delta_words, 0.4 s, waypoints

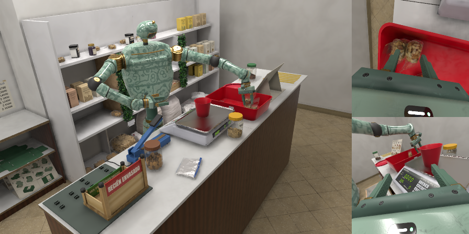R -116 735 1755, 96 4 29, 29 -1 -96, 100. L 484 825 1845, 12 95 -28, -74 28 61, 51. Base. Camera 942, -2 44 90, 100 5 0

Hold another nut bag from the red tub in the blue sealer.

R right 0 tipaway 0 L right 0 tipaway 0 close 45 B500500500
